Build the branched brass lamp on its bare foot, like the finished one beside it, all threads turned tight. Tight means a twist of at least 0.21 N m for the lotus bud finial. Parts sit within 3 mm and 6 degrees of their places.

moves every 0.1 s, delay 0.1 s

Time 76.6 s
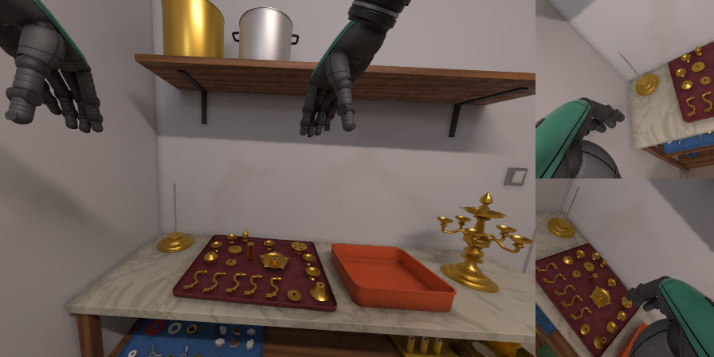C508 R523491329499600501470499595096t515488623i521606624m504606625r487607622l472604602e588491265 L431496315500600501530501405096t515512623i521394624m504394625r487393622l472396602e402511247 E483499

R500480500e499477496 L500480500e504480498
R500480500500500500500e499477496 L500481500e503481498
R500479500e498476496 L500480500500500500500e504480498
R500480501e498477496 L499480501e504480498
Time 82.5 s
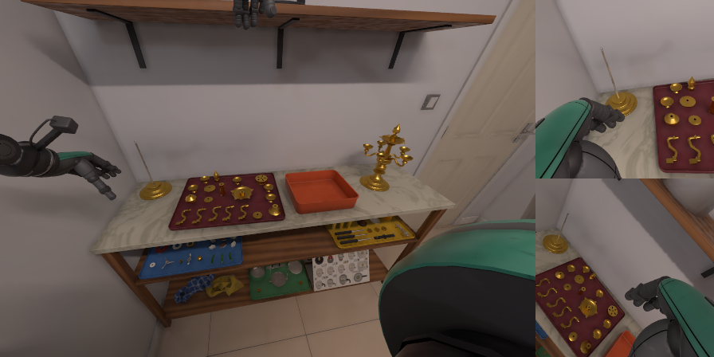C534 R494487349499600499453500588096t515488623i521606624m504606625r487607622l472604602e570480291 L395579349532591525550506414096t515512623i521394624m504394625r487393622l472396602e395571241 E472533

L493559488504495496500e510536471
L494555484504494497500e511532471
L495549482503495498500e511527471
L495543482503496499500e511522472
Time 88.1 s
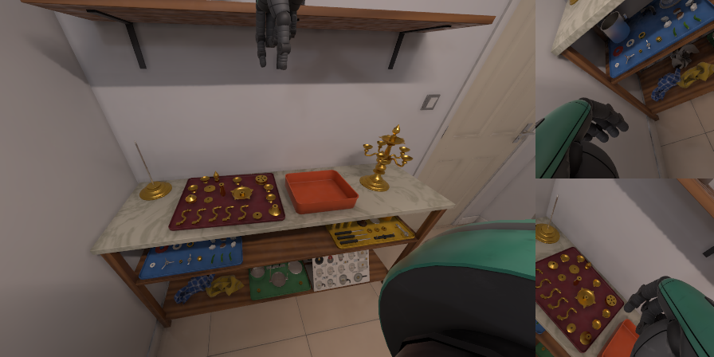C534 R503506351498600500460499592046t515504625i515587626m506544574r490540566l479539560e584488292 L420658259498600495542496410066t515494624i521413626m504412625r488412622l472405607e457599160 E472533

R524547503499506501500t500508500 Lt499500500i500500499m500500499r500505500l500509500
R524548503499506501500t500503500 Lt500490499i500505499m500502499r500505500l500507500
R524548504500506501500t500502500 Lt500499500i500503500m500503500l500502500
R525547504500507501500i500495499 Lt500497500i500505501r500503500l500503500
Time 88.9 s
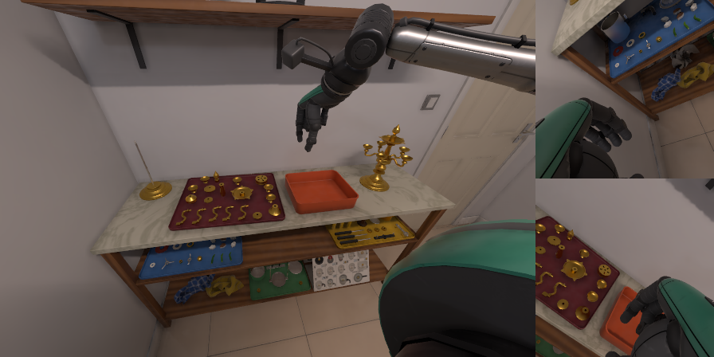C534 R524546354494600501479498598023t515520624i515572625m506543573r490541565l479539559e607519294 L420658259498600495542496410038t515479624i521426625m504425625r488425622l472423609e458599160 E472533

R518548507500508501500e500585508 Lt499510502i500496501m500500501
R515550510500510501500
R512551513500512501500
R507550516501514502500 Lt500502500
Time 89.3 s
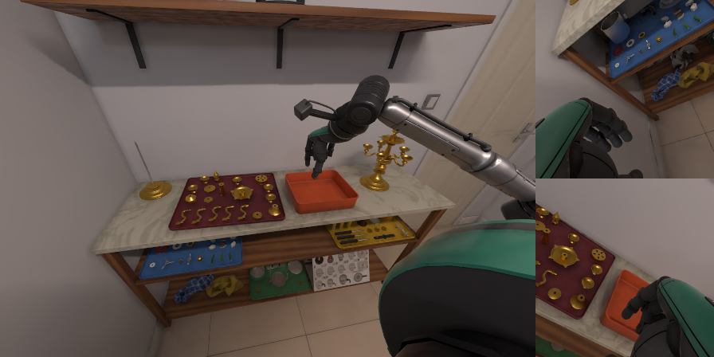C534 R531567357490600501491498600029t515517625i515577625m506543574r490541566l479539560e609553296 L420657259498600495542496410037t515478624i521427625m504426625r488425622l472424609e457599160 E472533

R502550518501516503500 L500500499
R497548522501517503500
R493546525502518504500e488511512
R489544528503519504500
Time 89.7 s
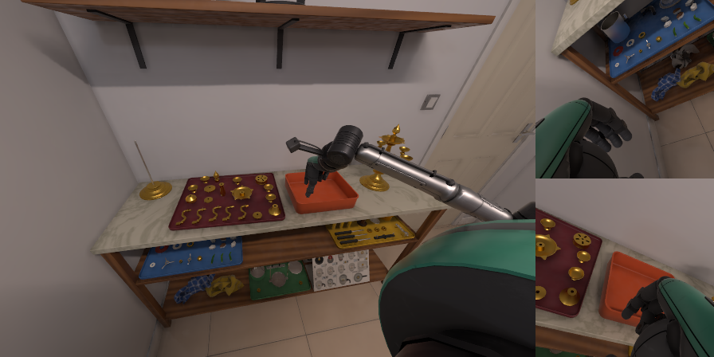C534 R531588365487599504513498599029t515517625i515577625m506543574r490541566l479539560e607560296 L420657259498600495542496410039t515480624i521426625m504426626r488425622l472424609e458599160 E472533

R484543529502519504500
R482541529502519504500
R481541529502519505500
R481541529503520505500
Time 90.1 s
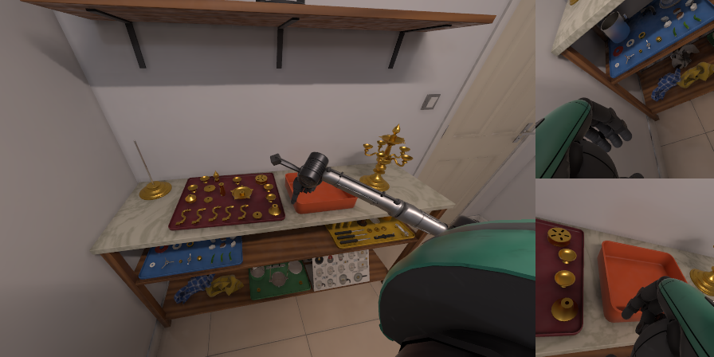C534 R525606377482598511539497592029t515517625i515577625m506543574r490541566l479539560e594576301 L420657259498600495542496410039t515480624i521426625m504426626r488425622l472424609e458599160 E472533

R481541529503520504500
R482540528502519504500
R484537527502518504500
R488532522502516503500
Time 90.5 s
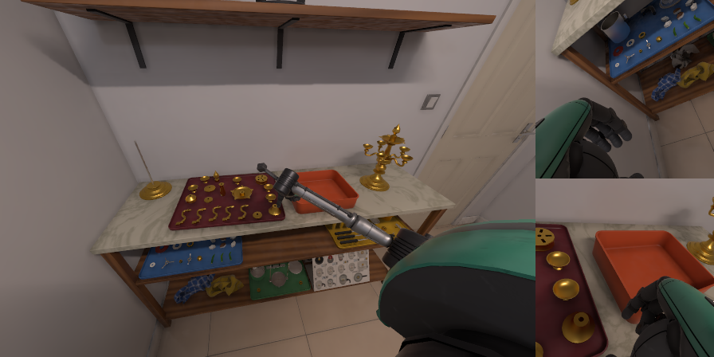C534 R515624389479596519563498578029t515517625i515577625m506543574r490541566l479539560e575589305 L420657259498600495542496410039t515480624i521426625m504426626r488425622l472424609e458599160 E472533

R491525517502512503500e473504506
R496515511501508502500
R500506505
hold
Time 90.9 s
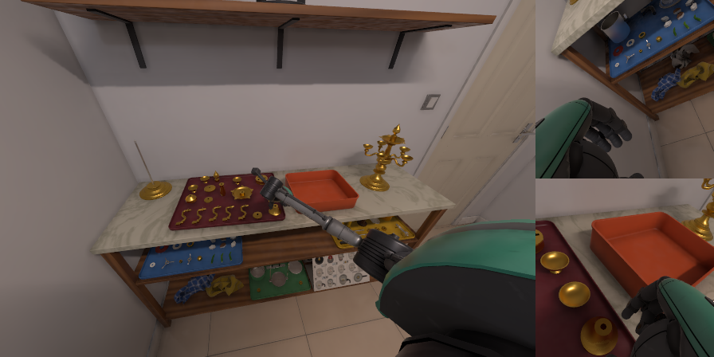C534 R510634396479595524575500566029t515517625i515577625m506543574r490541566l479539560e563591307 L420657259498600495542496410039t515480624i521426625m504426626r488425622l472424609e458599160 E472533

hold
hold
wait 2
R501500501
hold
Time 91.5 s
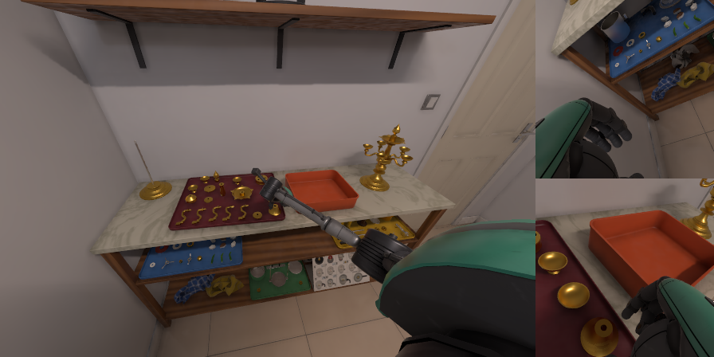C534 R511635396479595524576500565029t515517625i515577625m506543574r490541566l479539560e562591307 L420657259498600495542496410039t515480624i521426625m504426626r488425622l472424609e458599160 E472533

R501499500
hold
hold
R499509506
R498517512
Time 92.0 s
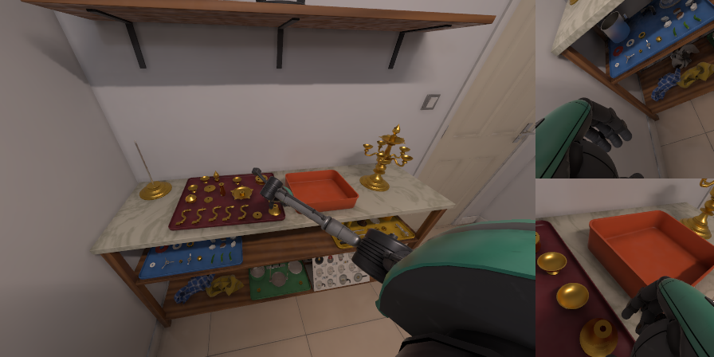C534 R511634397479595524576500565029t515517625i515577625m506543574r490541566l479539560e562591307 L420657259498600495542496410039t515480624i521426625m504426626r488425622l472424609e458599160 E472533

R497520514
R498519512
R499516507
R500511502
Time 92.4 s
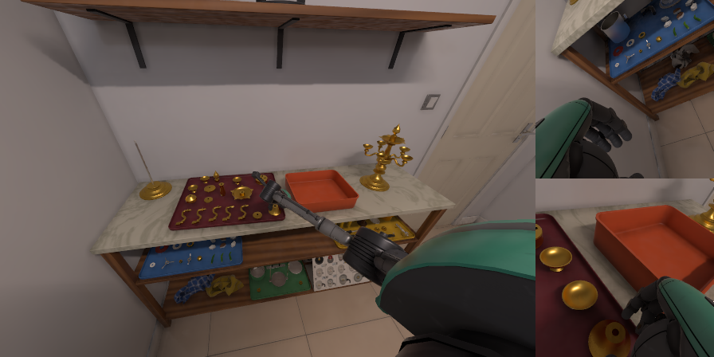C534 R510642402479595524576500565029t515517625i515577625m506543574r490541566l479539560e557591309 L420657259498600495542496410039t515480624i521426625m504426626r488425622l472424609e458599160 E472533

R500506499
hold
R500500500
hold
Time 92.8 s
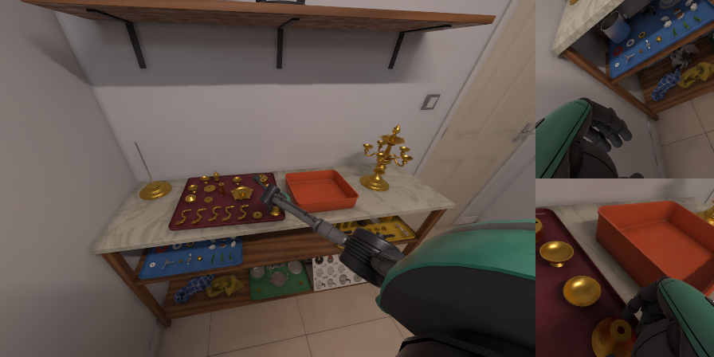C534 R510646402479595524576500565029t515517625i515577625m506543574r490541566l479539560e556592308 L420657259498600495542496410039t515480624i521426625m504426626r488425622l472424609e458599160 E472533

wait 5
Rt500507500i500495500
hold
Rt500506500i500495500
Rt500505500i500495500
Rt500505500i500495500
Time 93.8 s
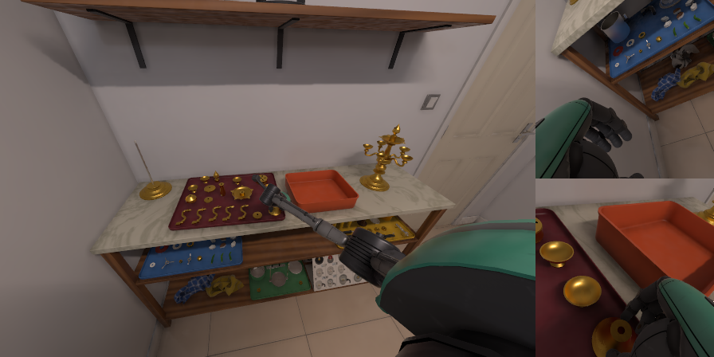C534 R510646402479595524576500565020t515523625i516573625m506543574r490541566l479539560e556592308 L420657259498600495542496410039t515480624i521426625m504426626r488425622l472424609e458599160 E472533

Rt500505500i500495500
Rt500507498i500493498m500500499l500500499
Rt502521493i503479493m500500497r500500497l500500498
Rt503533486i505467486l501500497
Rt504536484i505465485m500500497r500500497
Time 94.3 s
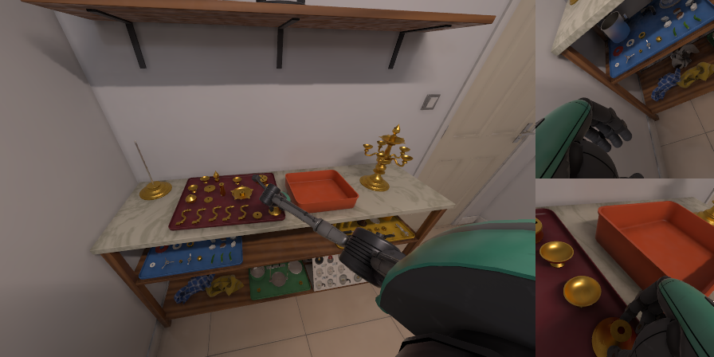C534 R510646402479595524576500565015t515527624i516569625m506544573r490541565l479539559e556592308 L420657259498600495542496410039t515480624i521426625m504426626r488425622l472424609e458599160 E472533

Rt504536484m500500497r500500497l501500497
Rm500500497
Rt504535485i504464484m500500497r500500497l500500498
Rm500500497r500500497l500500498
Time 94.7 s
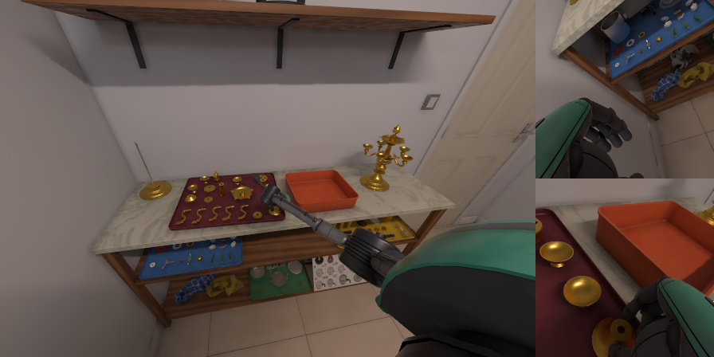C534 R510645402479595524576500565012t515529624i517569625m506544569r490540561l479539555e556592308 L420657259498600495542496410039t515480624i521426625m504426626r488425622l472424609e458599160 E472533

hold
R499497500t505535485m500500497r500501497l500501498
R499493500
R500491500
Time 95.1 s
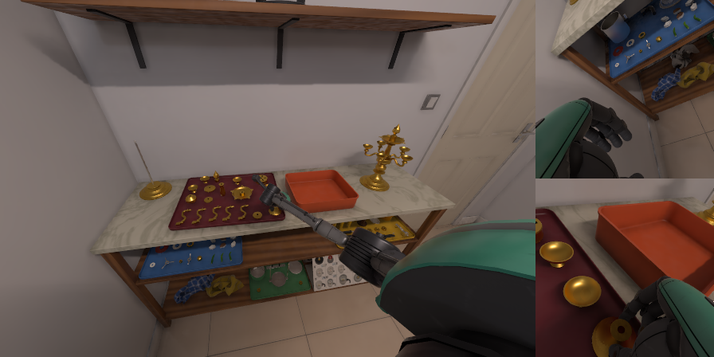C534 R510645402479595524576500565012t514529624i517568625m506544566r491541558l479540553e556592308 L420657259498600495542496410039t515480624i521426625m504426626r488425622l472424609e458599160 E472533

Rt506535484m500501498r499501499l500501499
R500496499
R500496499
R500497500t507535484i504465484r500501499l500501499
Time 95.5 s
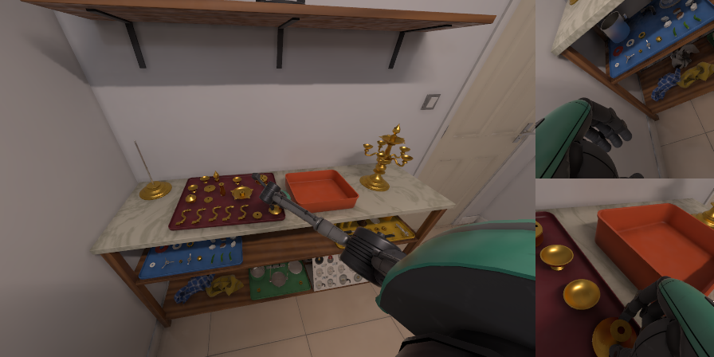C534 R510643402479595524576500565013t514529624i517568625m506545563r490542557l478541551e556592308 L420657259498600495542496410039t515480624i521426625m504426626r488425622l472424609e458599160 E472533

hold
R499496500
R500485499
R500473499
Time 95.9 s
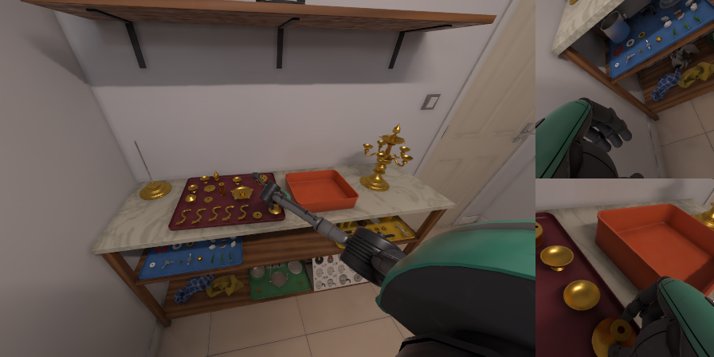C534 R510643402479595524576500565013t515529624i516568625m506545563r490543556l478542551e556591308 L420657259498600495542496410039t515480624i521426625m504426626r488425622l472424609e458599159 E472533

R501466500
R502464499e508491506
R505464497e511491505
R508465496e513493503
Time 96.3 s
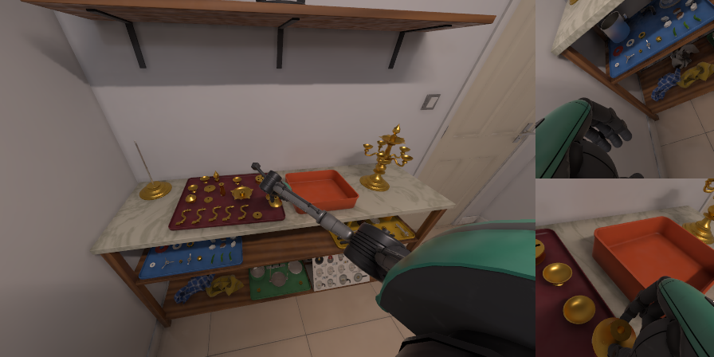C534 R510630402479595524576500565013t516529624i516568625m506545563r490543556l478542551e559589310 L420657259498600495542496410039t515480624i521426625m504426626r488425622l472424609e458599160 E472533

R513468493500501500500e516495501
R518469491
R520471490500501500500
R520473490500501500500
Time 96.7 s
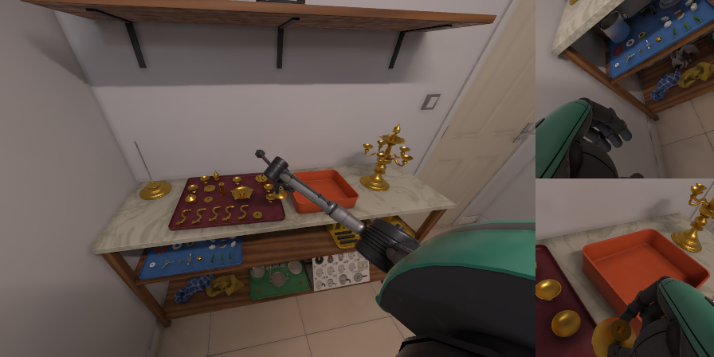C534 R514618400479595525576500564013t516529624i516568625m506545563r490543556l478542551e566587311 L420657259498600495542496410039t515480624i521426625m504426626r488425622l472424609e458599159 E472533

R518477490
R515480492500501500500
R509488495
hold
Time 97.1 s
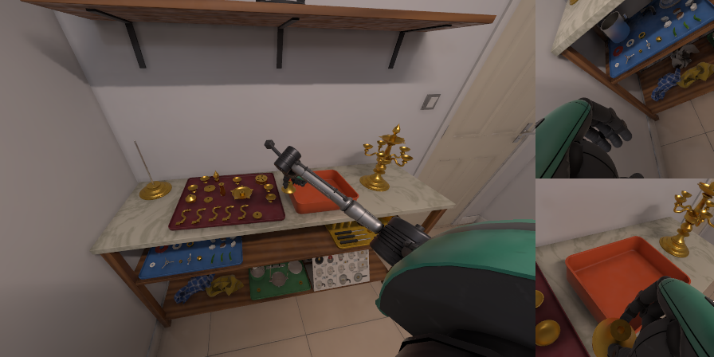C534 R523607396480595525577500563013t516529624i516568625m506545563r490543556l478542551e573585310 L420657259498600495542496410039t515480624i521426625m504426626r488425622l472424609e458599160 E472533

hold
hold
hold
B503500506
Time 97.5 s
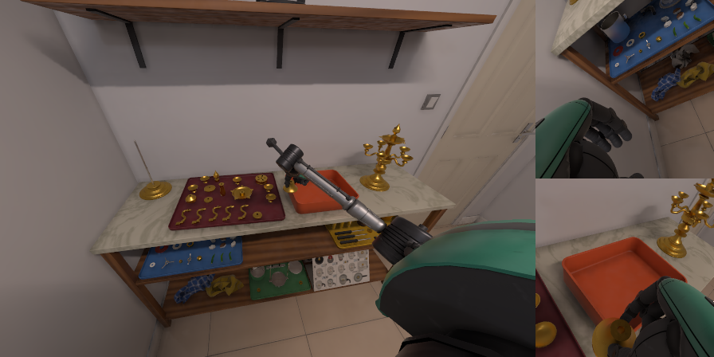C534 R524606395480595525578500563013t516529624i516568625m506545563r490543556l478542551e573584309 L420657259498600495542496410039t515480624i521426625m504426626r488425622l472424609e458599159 E472533

B509499516
B517499528
B523499538
B529500548
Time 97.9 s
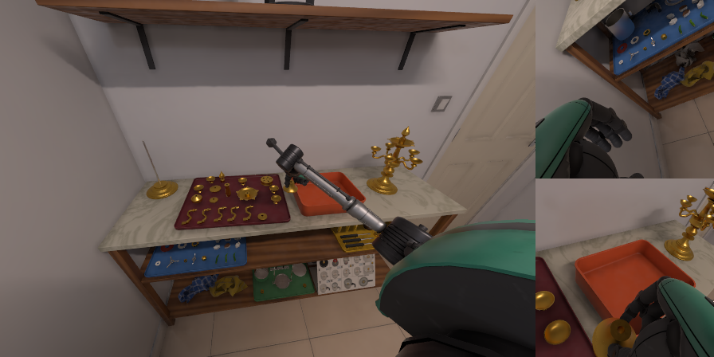C534 R524606396479594526578500563013t516529624i516568625m506545563r490543556l478542551e573585311 L420657259498600495542496410039t515480624i521426625m504426626r488425622l472424609e457599161 E472533

B534499556
B539499564
B542500570
B544501574
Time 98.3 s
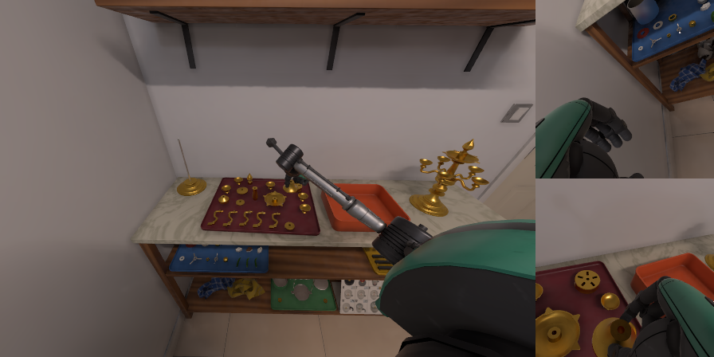C534 R524606395480595525578500563013t516529624i516568625m506545563r490543556l478542551e573585310 L420657259498600495542496410039t515480624i521426625m504426626r488425622l472424609e457599160 E472533

B545500576
B545500577
B545500576
B543500572
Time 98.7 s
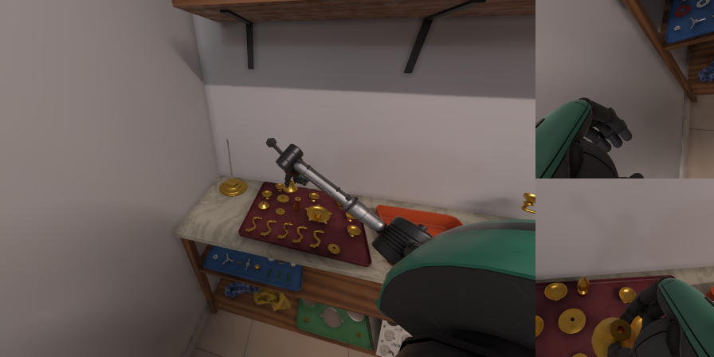C534 R524606395480595525578500563013t516529624i516568625m506545563r490543556l478542551e573584309 L420657258498600495542496410039t515480624i521426625m504426626r488425622l472424609e458599159 E472533

B540499567
B536500561
B532500553
B526499544
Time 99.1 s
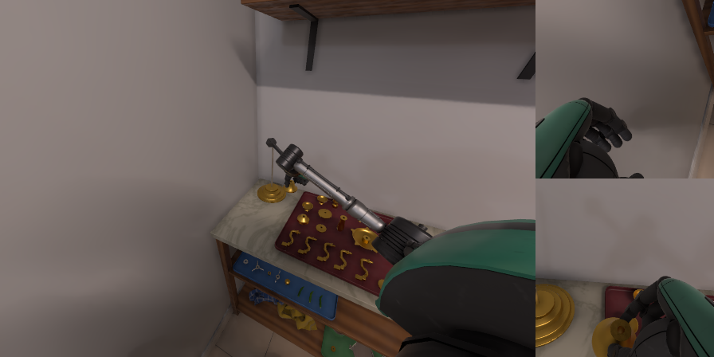C534 R524606395480595525578500563013t516529624i516568625m506545563r490543556l478542551e573584309 L420657258498600494542496410039t515480624i521426625m504426626r488425622l472424609e458599159 E472533

B520499534
B513499523
B507500511
hold
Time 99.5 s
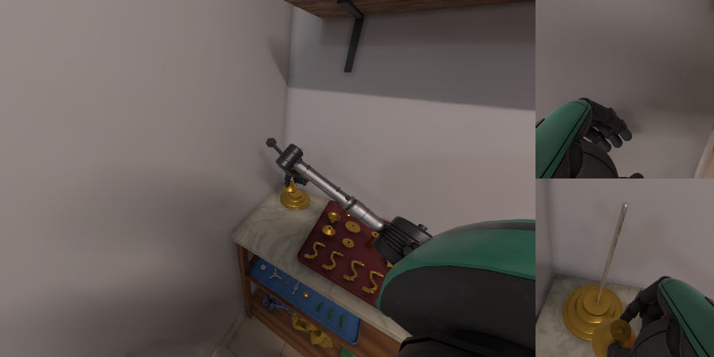C534 R524606395480595525578500563013t516529624i516568625m506545563r490543556l478542551e574584309 L420657258498600494542496410039t515480624i521426625m504426626r488425622l472424609e458599159 E472533

Rt504534485
hold
hold
hold
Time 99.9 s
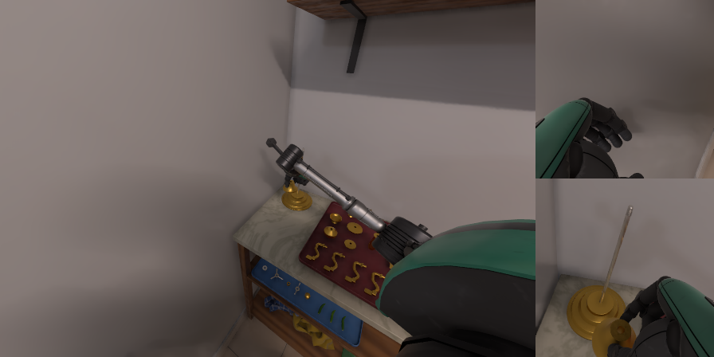C534 R524606395480595525578500563013t516529624i516568625m506545563r490543556l478542551e573584310 L420657259498600495542496410039t515480624i521426625m504426626r488425622l472424609e458599160 E472533

R508490506500501500500
R516480512500503500500
R521473515500504500500
R521473515500504500500
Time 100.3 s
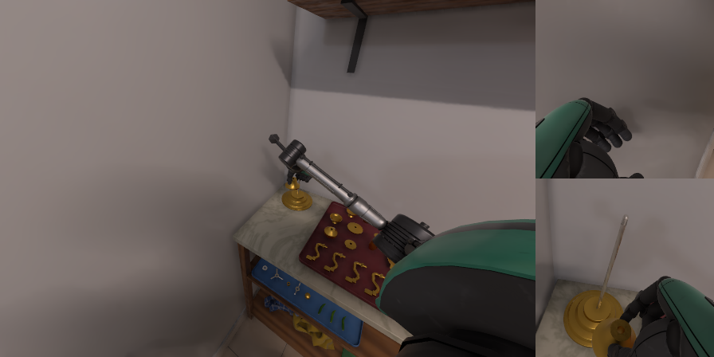C534 R526604397480595525578500562013t516529624i516568625m506545563r490543556l478542551e574583310 L420657258498600495542496410039t515480624i521426625m504426626r488425622l472424609e458599159 E472533

R521473516500504500500
R521473517500504500500
R521473516501504500500
R521474516501504499500
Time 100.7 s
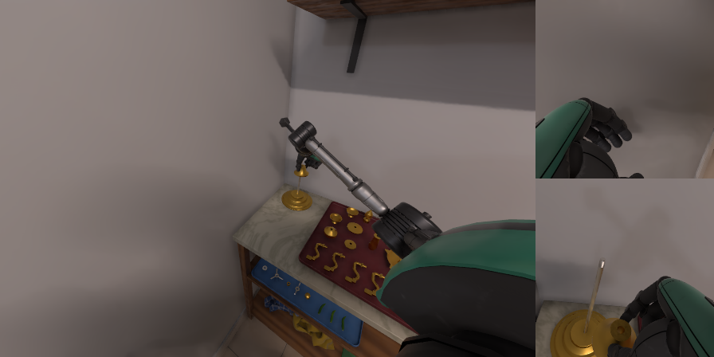C534 R536592405481595526582500557013t516529624i516568625m506545563r490543556l478542551e573577315 L420657259498600495542496410039t515480624i521426625m504426626r488425622l472424609e458599159 E472533

R521473516500504499500
R521473516500504500500
R521473516500505500500
R521474515501505500500
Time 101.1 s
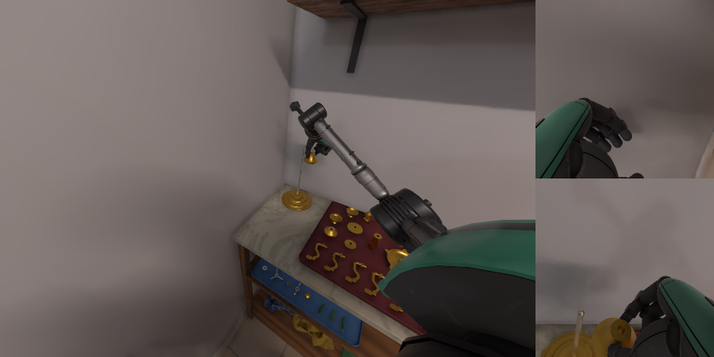C534 R545581412483595527585500552013t516529624i516568625m506545563r490543556l478542551e572571319 L420657259498600495542496410039t515480624i521426625m504426626r488425622l472424609e458599160 E472533

R519476514501504500500
R516480511
R508488506500501500500
hold
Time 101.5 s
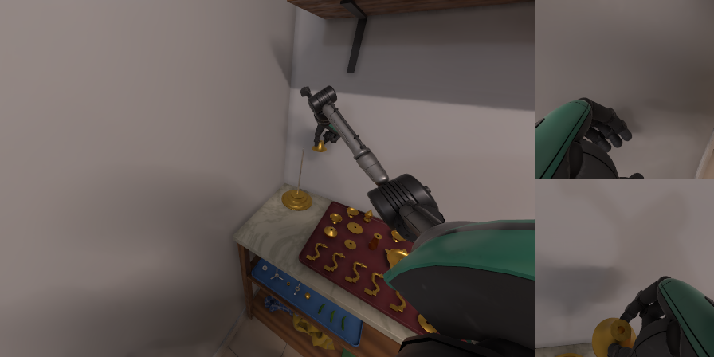C534 R553572418484595528588501547013t516529624i516568625m506545563r490543556l478542551e569564322 L420657259498600495542496410039t515480624i521426625m504426626r488425622l472424609e458599159 E472533

hold
R500498499
hold
hold
hold
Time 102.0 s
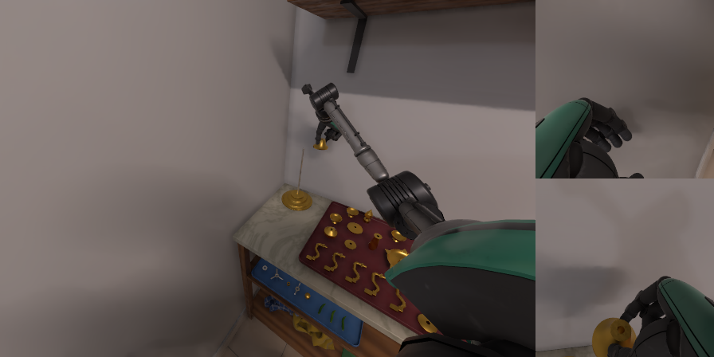C534 R554571419485595528588500547013t516529624i516568625m506545563r490543556l478542551e569564323 L420657259498600495542496410039t515480624i521426625m504426626r488425622l472424609e458599159 E472533

R500498499
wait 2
R489499502501500499500
R478499505502500499500e488496505
R470500506
R470500506502500500500
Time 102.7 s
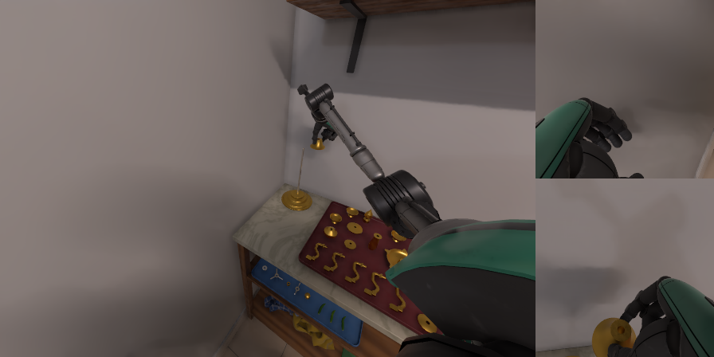C534 R549571420485595529588499547013t515529624i516568625m506545563r490543556l478542551e566563324 L420657259498600495542496410039t515480624i521426625m504426626r488425622l472424609e457599160 E472533

R473500506502500500500
R480499505502501500500
R489501502
R496502500
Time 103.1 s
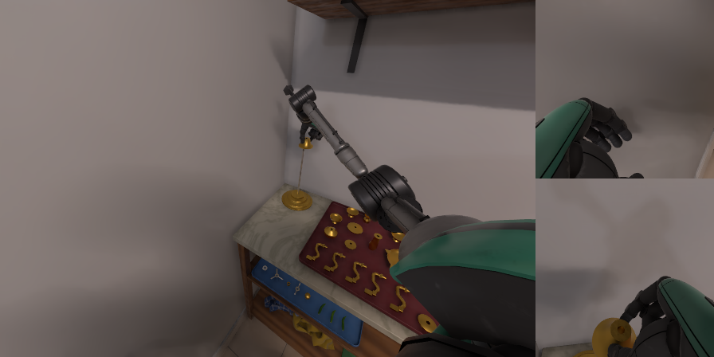C534 R539572423486594531588498547013t516529624i516568625m506545563r490543556l478542551e559562325 L420657259498600495542496410039t515480624i521426625m504426626r488425622l472424609e458599159 E472533

R500504499
R501504499
R501505499
R500505499
